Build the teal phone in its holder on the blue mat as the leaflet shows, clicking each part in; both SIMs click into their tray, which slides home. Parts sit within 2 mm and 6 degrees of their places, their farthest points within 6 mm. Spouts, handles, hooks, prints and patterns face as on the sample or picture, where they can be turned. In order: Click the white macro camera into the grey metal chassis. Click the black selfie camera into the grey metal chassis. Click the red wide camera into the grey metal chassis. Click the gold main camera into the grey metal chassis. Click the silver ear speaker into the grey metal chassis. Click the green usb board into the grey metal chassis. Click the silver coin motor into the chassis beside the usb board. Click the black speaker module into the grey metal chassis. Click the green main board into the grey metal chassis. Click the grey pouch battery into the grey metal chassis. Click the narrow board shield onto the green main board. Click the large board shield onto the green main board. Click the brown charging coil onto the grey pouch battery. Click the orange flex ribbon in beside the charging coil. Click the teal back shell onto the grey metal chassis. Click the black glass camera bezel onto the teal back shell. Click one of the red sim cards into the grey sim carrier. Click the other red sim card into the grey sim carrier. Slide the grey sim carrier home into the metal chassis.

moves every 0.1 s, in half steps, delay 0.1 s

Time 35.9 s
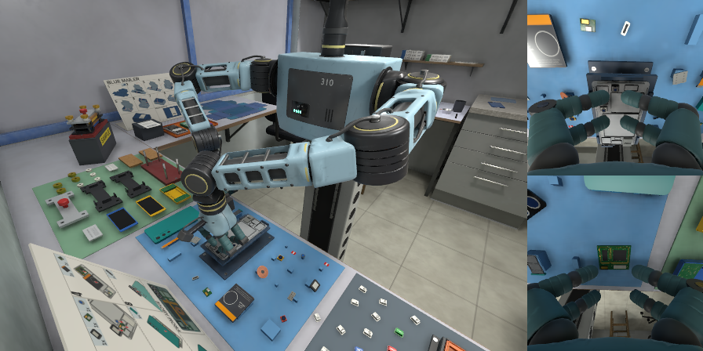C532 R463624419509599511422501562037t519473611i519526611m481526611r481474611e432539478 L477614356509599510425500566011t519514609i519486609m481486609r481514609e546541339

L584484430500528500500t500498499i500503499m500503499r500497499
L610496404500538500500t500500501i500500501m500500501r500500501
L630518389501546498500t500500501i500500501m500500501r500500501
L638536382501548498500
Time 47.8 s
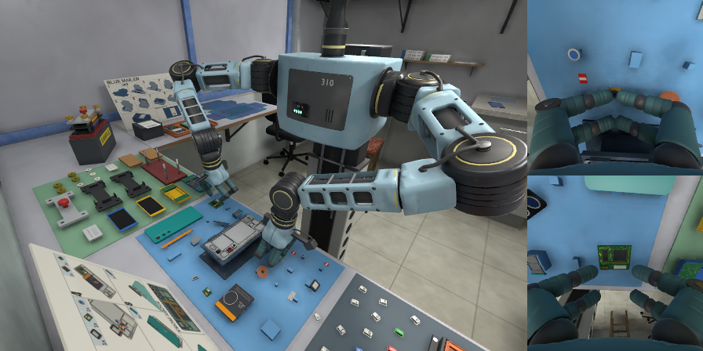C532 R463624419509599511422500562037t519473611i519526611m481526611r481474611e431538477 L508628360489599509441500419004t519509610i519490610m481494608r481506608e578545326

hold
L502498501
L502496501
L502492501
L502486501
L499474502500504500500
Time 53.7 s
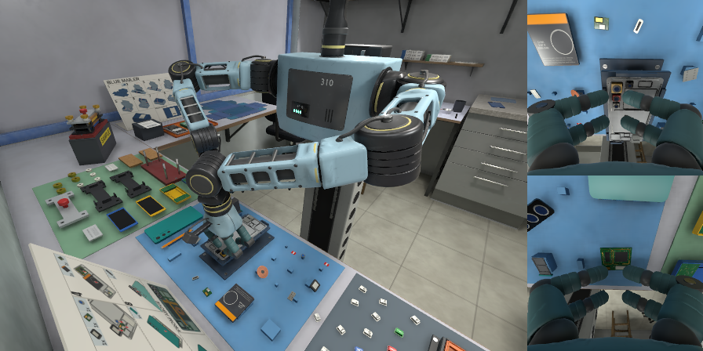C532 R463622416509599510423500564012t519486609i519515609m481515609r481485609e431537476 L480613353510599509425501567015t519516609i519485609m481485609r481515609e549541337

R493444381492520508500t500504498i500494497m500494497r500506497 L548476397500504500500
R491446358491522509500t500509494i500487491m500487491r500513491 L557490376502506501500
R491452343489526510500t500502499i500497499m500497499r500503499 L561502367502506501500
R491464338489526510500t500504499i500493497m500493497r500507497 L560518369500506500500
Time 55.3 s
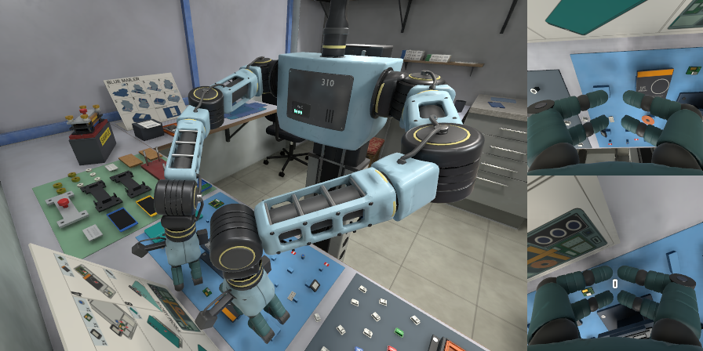C532 R456623340492600497457499590004t519490609i519510609m481510609r481490609e462546416 L497615315510599510430500571016t519516609i519484609m481485609r481516609e563541330

R498506504
hold
hold
hold
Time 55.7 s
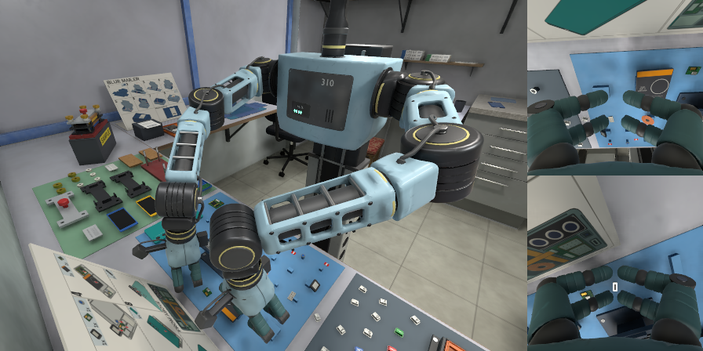C532 R455625340491599496456500590004t519490609i519510609m481510609r481490609e462547416 L497615315510599510430500571016t519516609i519484609m481485609r481516609e563541330

hold
hold
R502498505 L500498504
R501498507
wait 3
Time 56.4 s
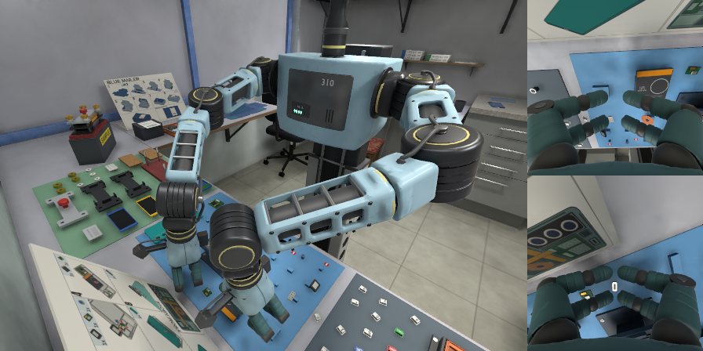C532 R455624340491599496456500590004t519490609i519510609m481510609r481490609e461547416 L497615315510599510430500571016t519516609i519484609m481485609r481516609e563541330

R501506503
R503514503
R503520503
R502518505
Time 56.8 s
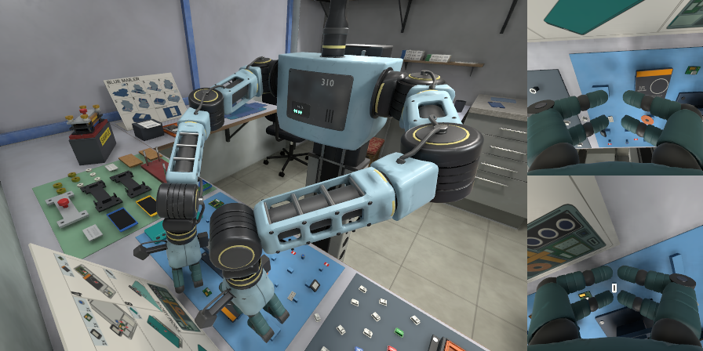C532 R456626340491600496456500590004t519490609i519510609m481510609r481490609e462548416 L496615315510599510430500571016t519516609i519484609m481485609r481516609e563541330

R502514505
R502510505
hold
Rt500505500i500495500m500495500r500505500
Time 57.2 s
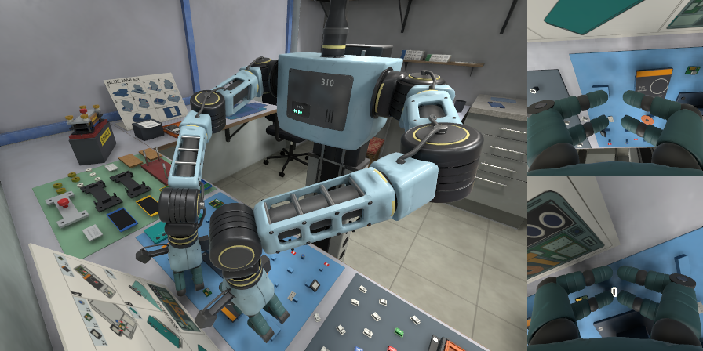C532 R456629340491600496456500590004t519490609i519510609m481510609r481490609e463549416 L496615315510599510430500571016t519516609i519484609m481485609r481516609e563541330

hold
Rt500505500i500495500m500495500r500505500
Rt500501499i500499499m500498499r500502499
Rt500501499i500498498m500497498r500503498
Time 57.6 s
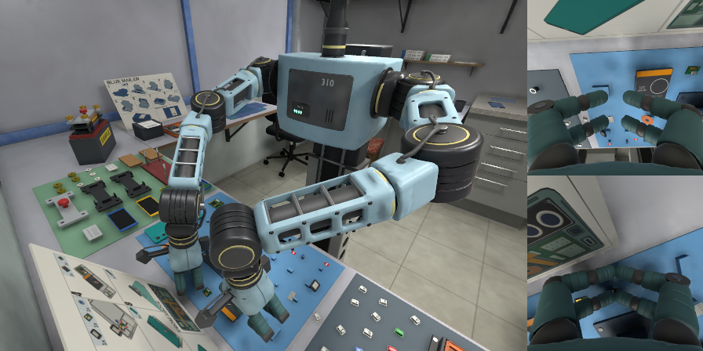C532 R456629340491599496456500590000t519494609i519507609m481507610r481493610e463549416 L496615315510599510430500571016t519516609i519484609m481485609r481516609e563541330

R501496503t500502499i500497498
R501494503t500502499
R501488503
R500482504500502500500
R503466508500508500500
R507452514500518500500
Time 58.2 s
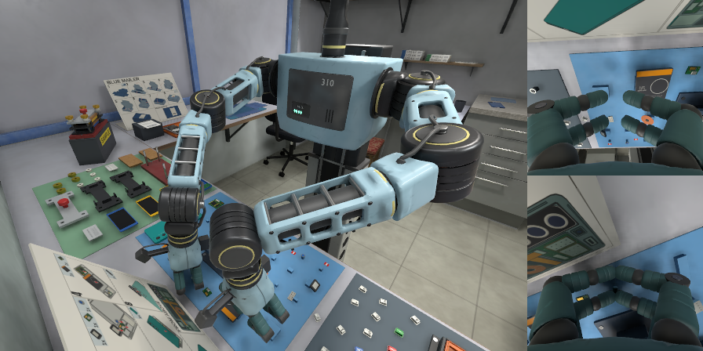C532 R456627340491599496457500590000t519494609i519507609m481507610r481493610e462549416 L497615315510599510430500571016t519516609i519484609m481485609r481516609e563541330

R516440529500546500500
R526436544500578500500t500501499m500496498
R534440561500606500500
R537450569501622498500e462460527
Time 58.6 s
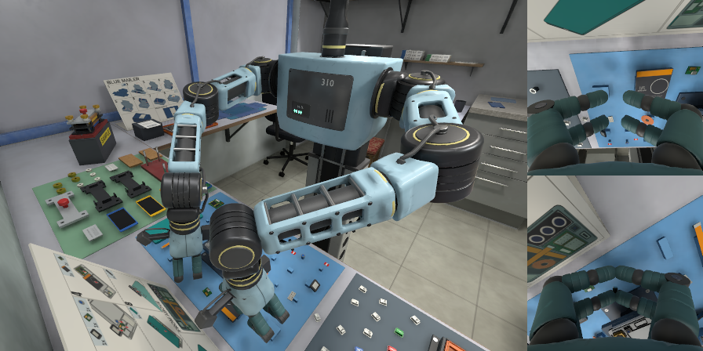C532 R458618345490599498483500599000t519494609i519507609m481507610r481493610e455541420 L496615315510599510430500571016t519516609i519484609m481485609r481516609e563541330

R536468573501626498500t500501499i500498499r500504498 Le497496503
R530486570503622499500i500498498
R523498556503596499500
R515506540503568499500t500501499
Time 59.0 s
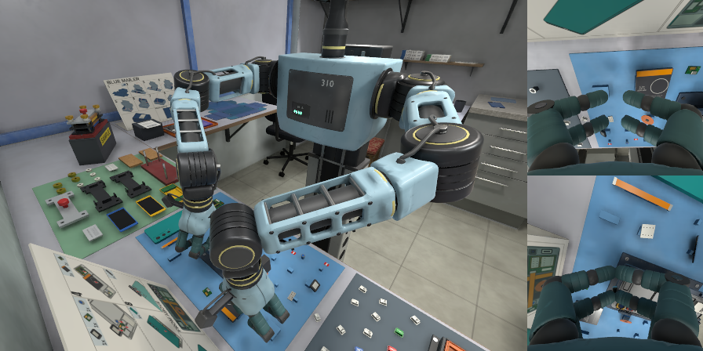C532 R464613355491599504549501587000t519494609i519507609m481507610r481493610e450536425 L496615315510599510430500571016t519516609i519484609m481485609r481516609e563541330

R507508523
R503508512i500499499
R502508505 L501498503
R501506503500502500500
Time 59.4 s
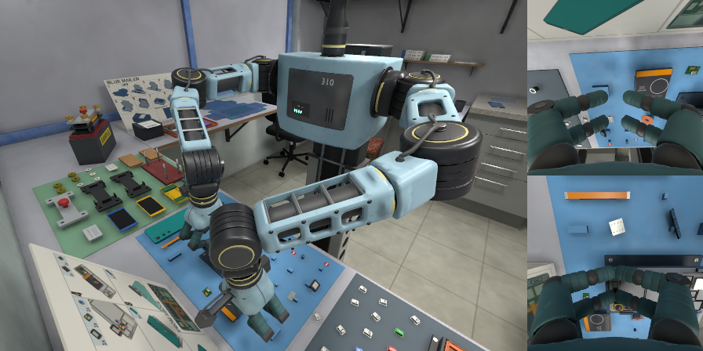C532 R465614359492599507567500575000t519494609i519507609m481507610r481493610e449536426 L496615315510599510430500571016t519516609i519484609m481485609r481516609e563541330

hold
hold
hold
R502502501503500503500
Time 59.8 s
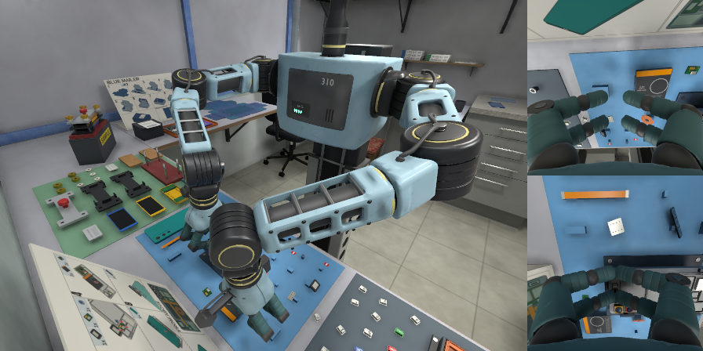C532 R465615359492599507567500574000t519494609i519507609m481507610r481493610e449537426 L496615315510599510430500571016t519516609i519484609m481485609r481516609e563541330

R502504501505500504500
R504506500504500506500
R504506500505500504500
R502506501
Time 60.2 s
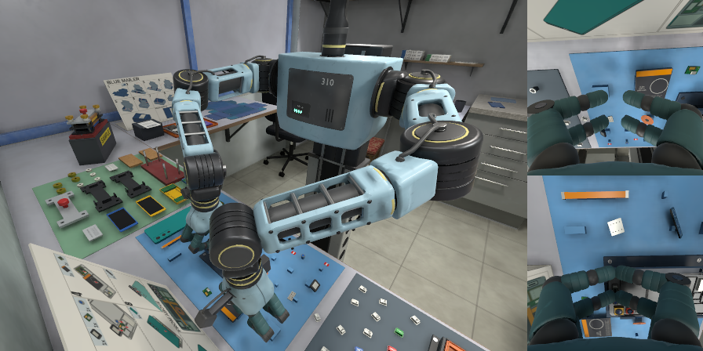C532 R466616359490599509567500574000t519494609i519507609m481507610r481493610e451537424 L496615315510599510430500571016t519516609i519484609m481485609r481516609e563541330

R501506503
R501510503
R501514503
R499518502
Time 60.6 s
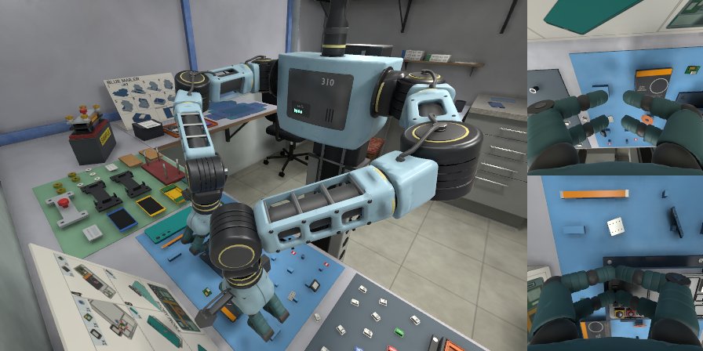C532 R466617359490599510567499574000t519494609i519507609m481507610r481493610e452538423 L497615316510599510430500571016t519516609i519484609m481485609r481516609e563541330

R499524502
R499526502i500498499
R501528503m500496499
hold
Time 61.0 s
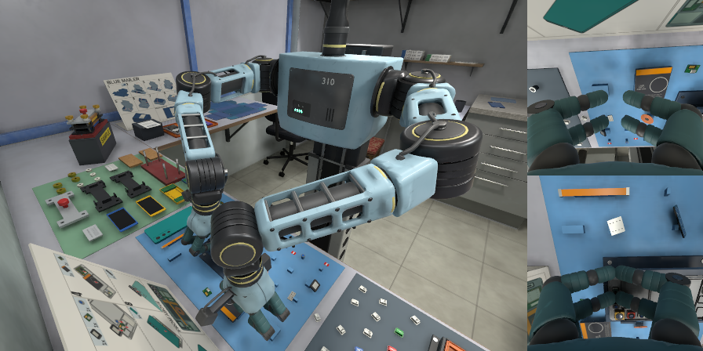C532 R466618359490599509567500574000t519494609i519507609m481507607r481493607e452539423 L497615316510599509430500571016t519516609i519484609m481485609r481516609e562541330

hold
R501516503m500496501
R501506503503500503500
R501498503
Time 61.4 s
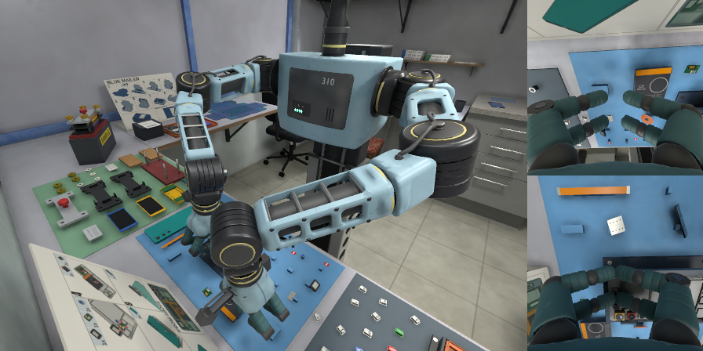C532 R466618359491599509567500574000t519494609i519507609m481507606r481493606e451539424 L497615316510599510430500571016t519516609i519484609m481485609r481516609e562541330

R501494503r500503501
R501494503t500498500i500501500m500499501r500501501
Rt500494500i500505500m500503500r500496500
Rt500492500i500508500m500507500r500493500
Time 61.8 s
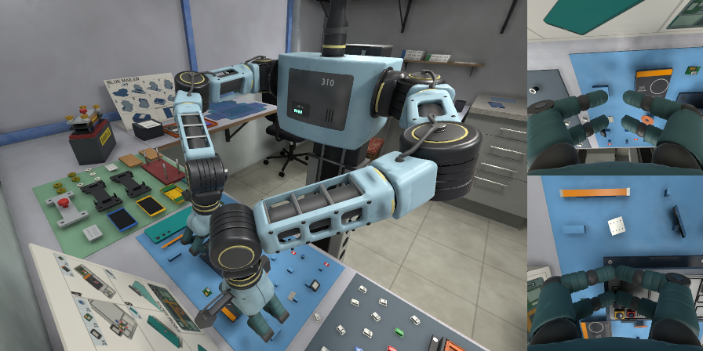C532 R466617359489599510567500574001t519491609i519508609m481508609r481493609e451538423 L496615315510599510430500571016t519516609i519484609m481485609r481516609e563541330

Rr500493500
hold
hold
R501496503
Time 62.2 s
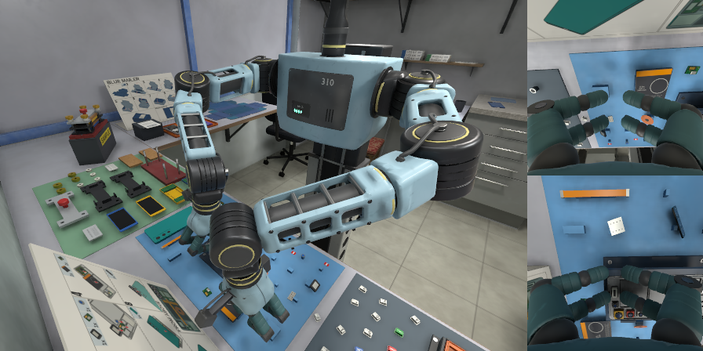C532 R466617359489599510567500574013t519485609i519515609m481514609r481486609e451538423 L496615315510599510430500571016t519516609i519484609m481485609r481516609e563541330

R501494503
R501490503i500499500
R498490504
R498490504
hold
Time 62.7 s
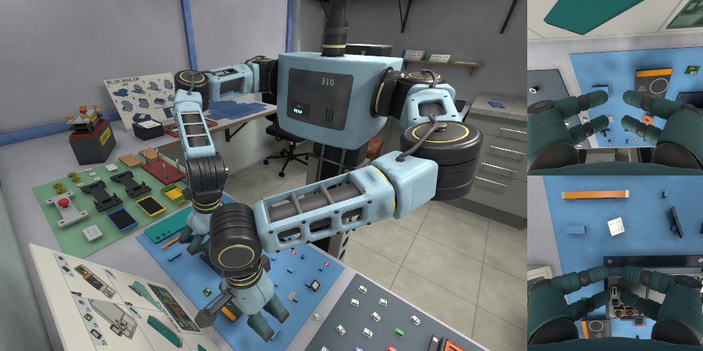C532 R466616359489599510567500574013t519485609i519514609m481514609r481486609e451537424 L496615315510599510430500571016t519516609i519484609m481485609r481516609e563541330

R501494503
hold
R501494503
hold
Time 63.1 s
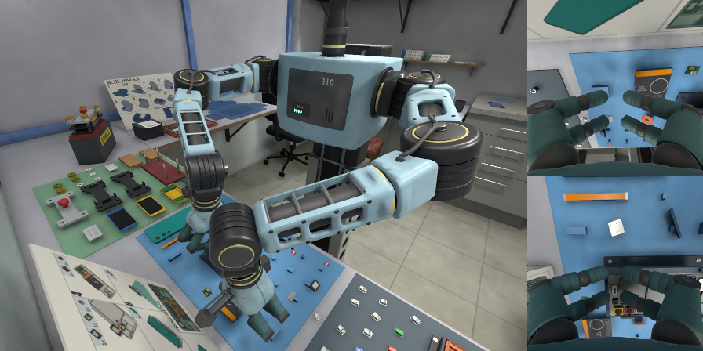C532 R466615359489599510567500574013t519485609i519514609m481514609r481486609e451537424 L496615315510599510430500571016t519516609i519484609m481485609r481516609e563541330

hold
hold
hold
R501498512498500499500t500490500i500510500m500510500r500490500 L500492504
R500498524497500497500 L495486507
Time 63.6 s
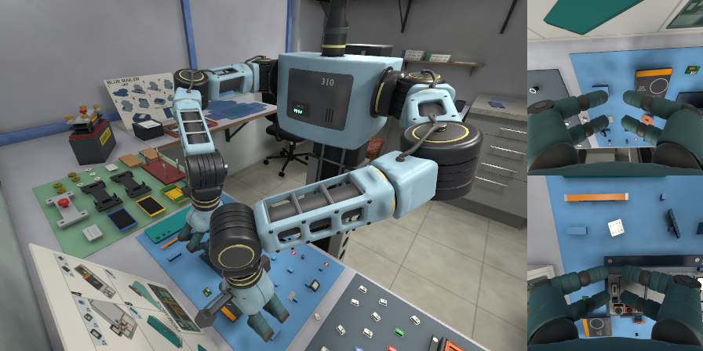C532 R466614359489599510567500574013t519485609i519514609m481514609r481486609e451537424 L496615315510599510430500571016t519516609i519484609m481485609r481516609e563540330

R496498559492498492500 L477480523
R495498596489496486500t500498500i500504500r500496500 L455480542
R492500632485496480500 L431488566
R492502656482496477500 L413500582
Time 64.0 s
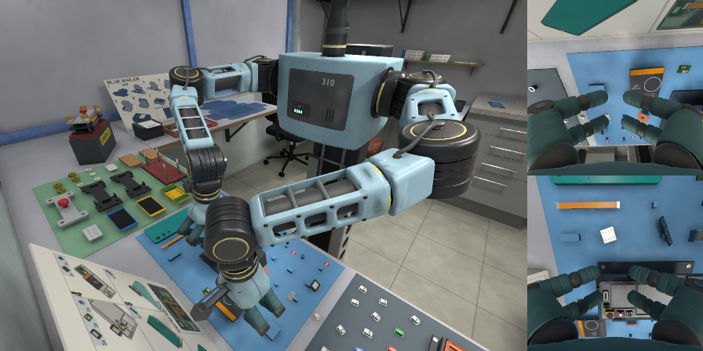C532 R465614366492599507567501575032t519476609i519523609m481523609r481476609e445535431 L494613318510599510430500571016t519516609i519484609m481485609r481516609e560540330

R492514667481496474500 L406520590
R493526670481494474500 L407536588
R497536660483494475500 L425548572
R499540642484494477500 L449552552
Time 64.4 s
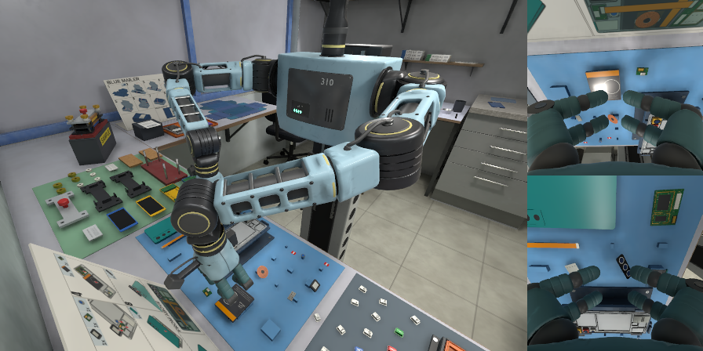C532 R464616391505600495565501576032t519476609i519524609m481524609r481476609e432535459 L479615331511599510430501571016t519516609i519484609m481485609r481516609e547542339

R501534606488496484500 L474546528
R502526569494498489500 L491534511
R503516534 L500522500
R501512513 L503514499
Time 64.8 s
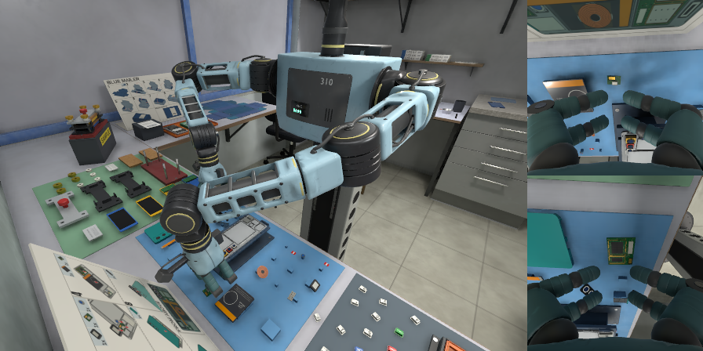C532 R464622410515598487563501578032t519476609i519524609m481524609r481476609e432538484 L472622338511599510430501571016t519516609i519484609m481485609r481516609e539547347

R501508503
R502506501500500500500 L504504502
hold
L504500500
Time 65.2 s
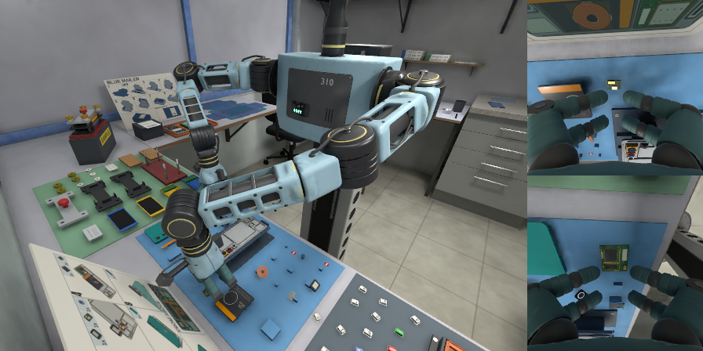C532 R464624411516598487563500578032t519476609i519524609m481524609r481476609e433539485 L472624337510599510430500571016t519516609i519484609m481485609r481516609e539548347

hold
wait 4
R503498499
R503498497 L507498499
hold
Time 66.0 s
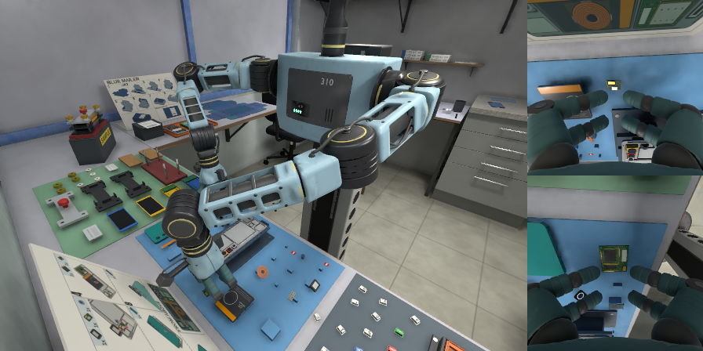C532 R464624411516598487563500578032t519476609i519524609m481524609r481476609e433539485 L472624337510599510430501571016t519516609i519484609m481485609r481516609e539548347

hold
R504500500
hold
hold
L502508501500502500500
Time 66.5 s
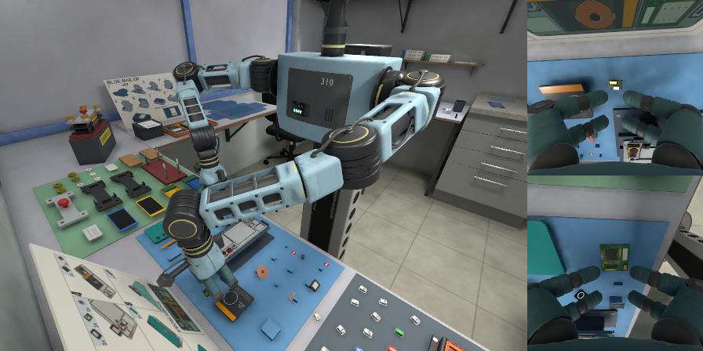C532 R464624411516598487563500578032t519476609i519524609m481524609r481476609e433539485 L472624337510599510430501571016t519516609i519484609m481485609r481516609e539548347

L504516500
L504522500
L504520500499502502500
L504516502
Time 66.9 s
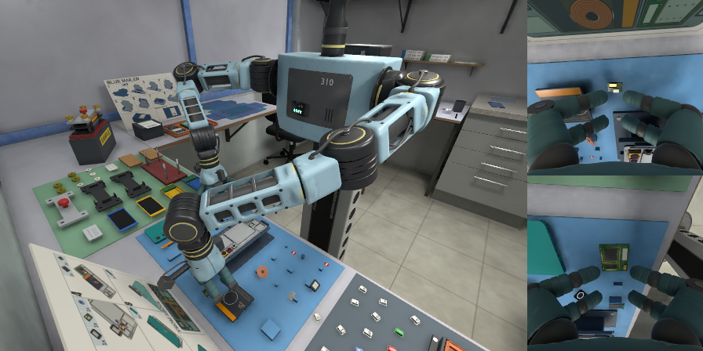C532 R464624411516598487563500578032t519476609i519524609m481524609r481476609e433539485 L472627337511599510430501572016t519516609i519484609m481485609r481516609e538550348

L504512502
hold
Lt500495500i500504500m500505500r500495500
hold
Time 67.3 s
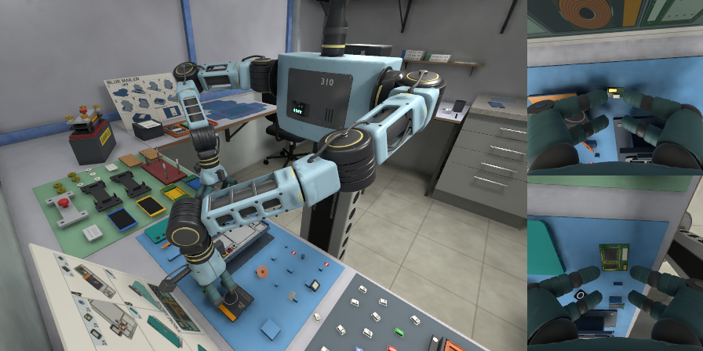C532 R464624411516598487563500578032t519476609i519524609m481524609r481476609e433539485 L472629337510599509431500572015t519516609i519484609m481485609r481515609e538551349

Lt500495500i500504500r500495500
Lt500495500i500504500m500505500r500495500
Lt500501500i500499500m500505500r500495500
Lt500501499i500500499m500505500r500495500
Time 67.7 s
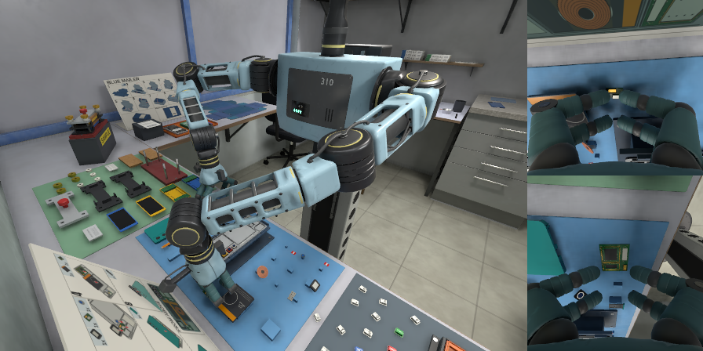C532 R464624411516598487563500578032t519476609i519524609m481524609r481476609e433539485 L472629337510599509431500572009t519512610i519487610m481490609r481510609e538551349

Lt500499499i500501499m500503500r500498500
Lt500496498i500504498m500502498r500498498
Li500505497m500502497r500498497
Lt500496498i500506497m500503497r500497497
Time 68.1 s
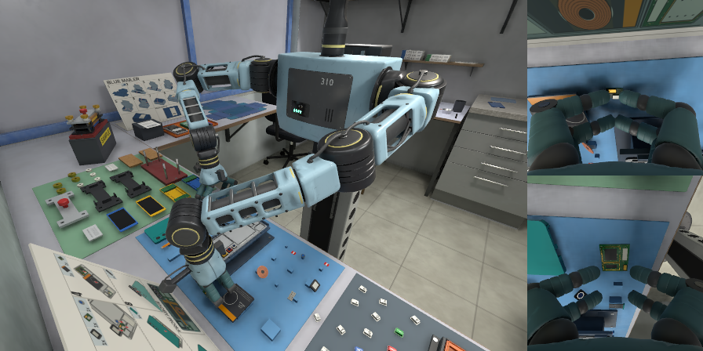C532 R464624411516598487563500578032t519476609i519524609m481524609r481476609e432539485 L472629337510599509431500572009t519512609i519486609m481493609r481507609e538551349

Lt500495497i500507496m500503497r500497497
L504496502m500504497r500496497
L504494502i500508495
L504490500
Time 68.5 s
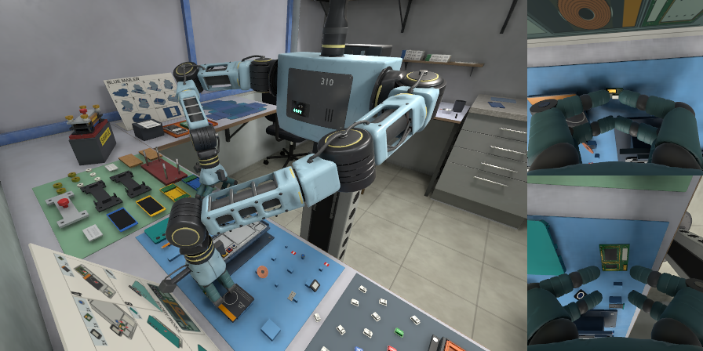C532 R464624411516598487563500578032t519476609i519524609m481524609r481476609e433539485 L472629337510599509431500572009t519511609i519486609m481494607r481506607e538551348

L504486500t500494496i500510494m500505496r500495496
L504472502
L504456502
L504440502
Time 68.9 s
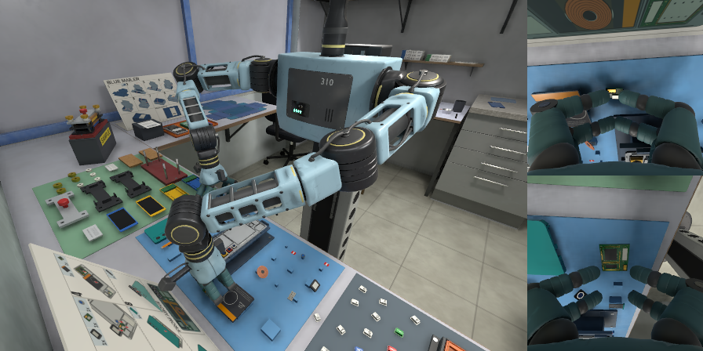C532 R464624411516598487563500578032t519476609i519524609m481524609r481476609e433539485 L472626337510599509431500572009t519511609i519486610m481494607r481506607e539549347

L505430502
L512426516
L523426537503498499500
L540430568
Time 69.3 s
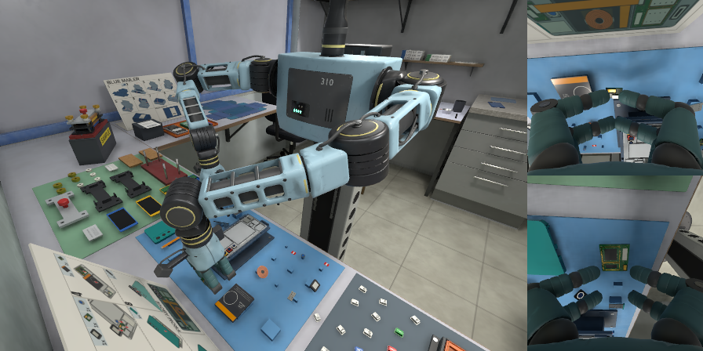C532 R464624411516598487563500578032t519476609i519524609m481524609r481476609e433539485 L473615338510599509431500572009t519511609i519486610m481494607r481506607e543542342

L556440595503496499500
L569456616500494500500e550464461
L577474628501492498500
L579496633501492498500
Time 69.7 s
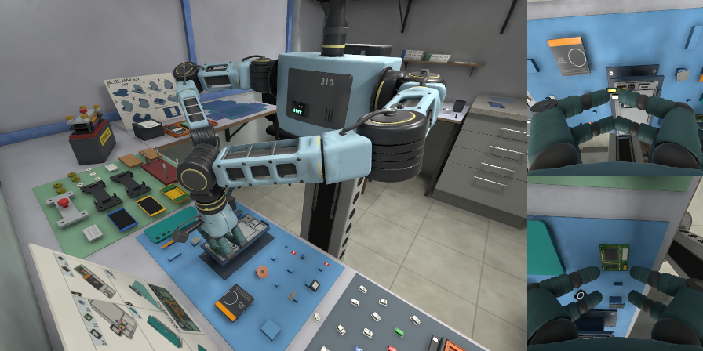C532 R464624411516598487563500578032t519476609i519524609m481524609r481476609e433539485 L480607350509599509429500571009t519511609i519486610m481494607r481506607e550538336

L579514633
L572532624503494499500
L563542609
L548542580503496499500
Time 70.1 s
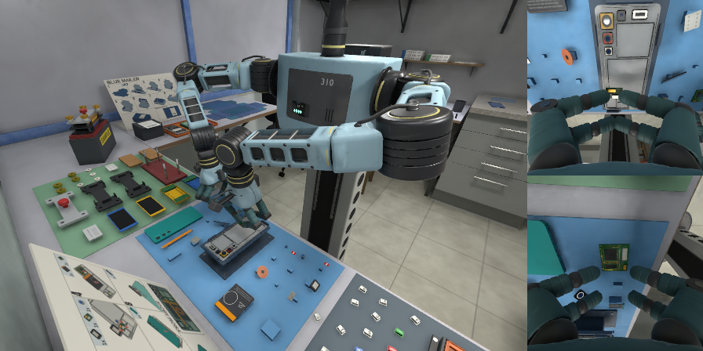C532 R464624411516598487563500578032t519476609i519524609m481524609r481476609e433539485 L492608371509599509427500568009t519511609i519487610m481494607r481506607e554536333

L531534553
L516524527503498499500
L508516512
hold
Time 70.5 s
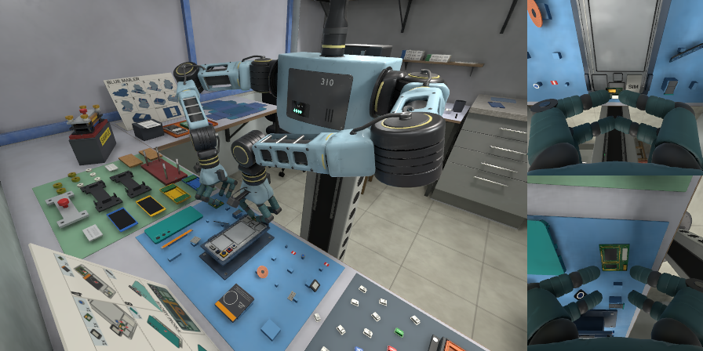C532 R464624411516598487563500578032t519476609i519524609m481524609r481476609e433539485 L498614382509599510426500567009t519511609i519487610m481494607r481506607e553539334

L502504501
L503502499
hold
hold
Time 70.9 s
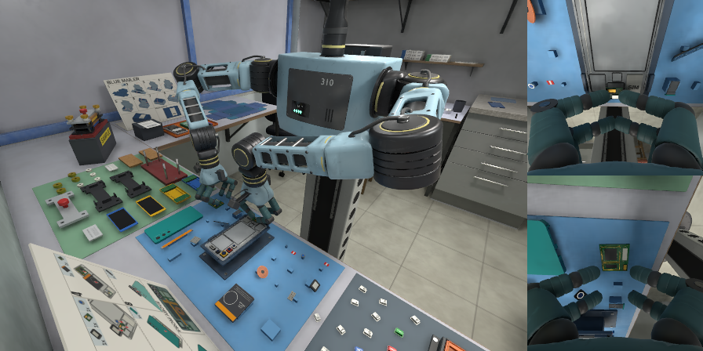C532 R464624411516598487563500578032t519476609i519524609m481524609r481476609e432539485 L498615382509599510425500567009t519511609i519487610m481494607r481506607e553540334

hold
L501502503
L501504503500498500500
L499508502
hold
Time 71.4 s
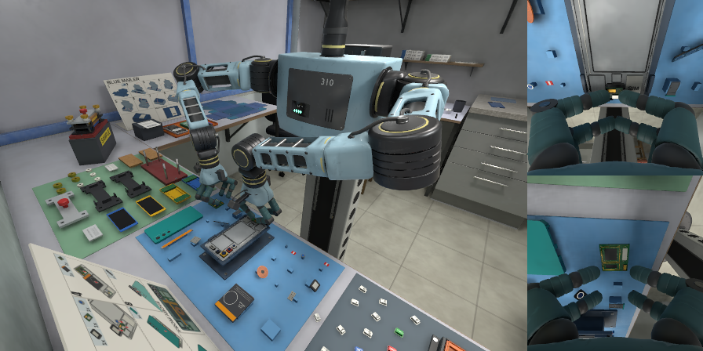C532 R464624411516598487563500578032t519476609i519524609m481524609r481476609e433539485 L498616382509599511425500566009t519511609i519487610m481494607r481506607e553540334

L502506501500498500500
Lt500495498i500508495m500504498r500496498
Lt500498499i500503498m500501499r500499499
L502500501t500501500i500499500m500499500r500501500
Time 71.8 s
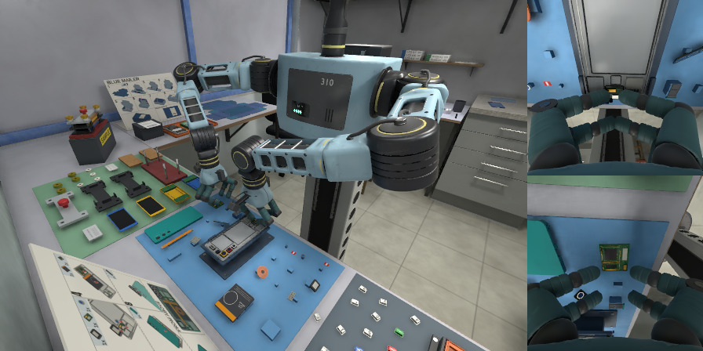C532 R464624411516598487563500578032t519476609i519524609m481524609r481476609e433539485 L498616382509599511424500565009t519511610i519486610m481494607r481506607e553541334

Lt500504500i500496500m500497500r500503500
Lt500505500i500495500m500495500r500505500
Li500498500
Lt500503500
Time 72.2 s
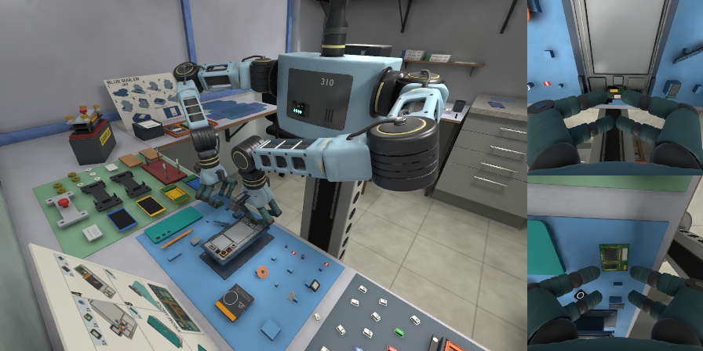C532 R464624411516598487563500578032t519476609i519524609m481524609r481476609e432539485 L498617382509599511424500565016t519515609i519483610m481490608r481510608e553541334

hold
Lt500502501
L502498501t500502501
L502494501
L502490501t500502501
L502486501497500501500t500496500i500506499m500501501r500499501
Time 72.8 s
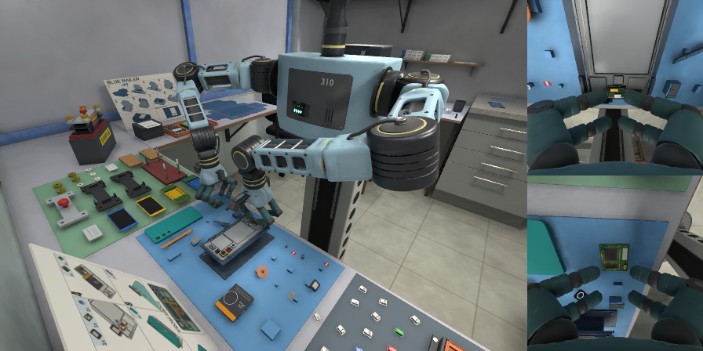C532 R464624411516598487563500578032t519476609i519524609m481524609r481476609e433539485 L498616382509599511424500565018t519517609i519483610m481488608r481512608e553541334

L504492502483500503500
L504500500470502509500t500495499
L506506501470502509500t500499499i500502499m500502500r500498500
L504508500t500497498i500504498m500504498r500496498
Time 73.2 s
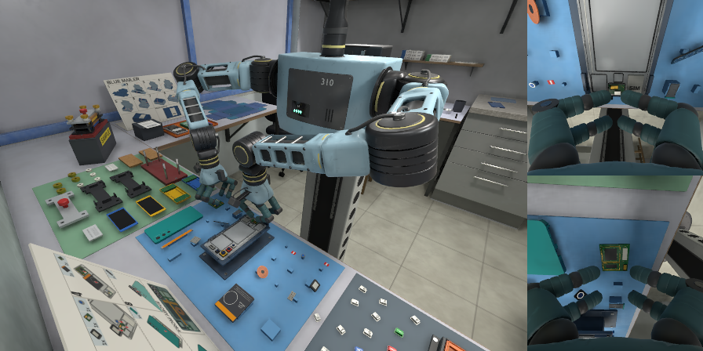C532 R464624411516598487563500578032t519476609i519524609m481524609r481476609e433539485 L498615382507600501425505565008t519513609i519489609m481489608r481511608e550538336

L502514501t500499500i500501500m500501500r500499500
L503524499t500497499i500504498m500503498r500497498
L503528499t500500501i500499501m500498501r500502501
L504528500t500500501
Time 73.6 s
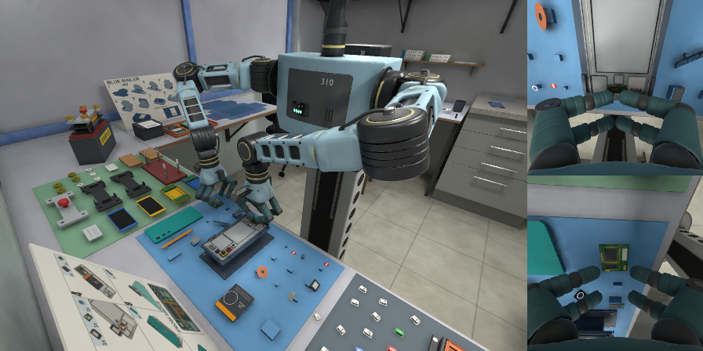C532 R464624411516598487563500578032t519476609i519524609m481524609r481476609e432539485 L498618382505600495425507565003t519510607i519492607m481492607r481508607e549538336

L504528500i500497503m500497502r500503502
L504528500t500502504i500496504
L505528498i500496506
L505526498i500495506
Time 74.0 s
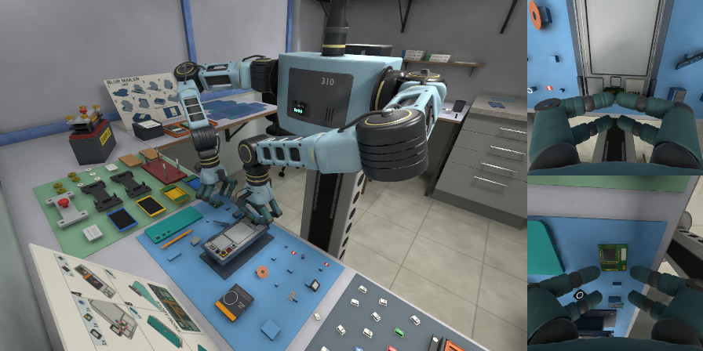C532 R464624411516598487563500578032t519476609i519524609m481524609r481476609e432539484 L497619382503600495425506565000t519508605i519491605m481489609r481511609e549539337

L506516496t500504506i500495507
L508504497t500505507i500495508
L508494497t500506508i500495509
L507486499t500507508i500494509
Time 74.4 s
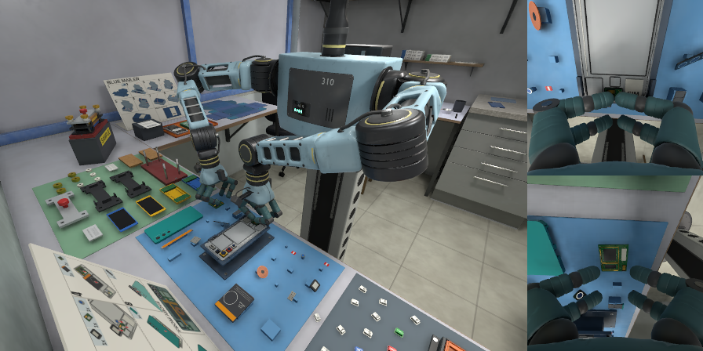C532 R464624411516598487563500578032t519476609i519524609m481524609r481476609e432540484 L497619382503600494425506566001t518508605i519491605m481489609r481511609e549539337

L505484498t500507507i500493508e501484498
L508484497t500507505i500493506m500499500r500501500e503486497
L524484486503510497500i500499499
R502498501 L549484469506522496500t500502501i500503496
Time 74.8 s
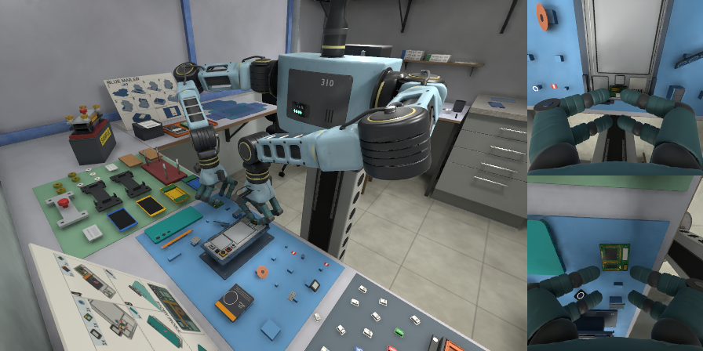C532 R464624411516598487563500578032t519476609i519524609m481524609r481476609e433540485 L498616382505600495425507566015t519515613i519485614m481489609r481511609e550536336

L587494442511540494500t500497497i500504495
L621508420514554493500t500495496
L640524407517564490500t500496496
L642534407517564490500
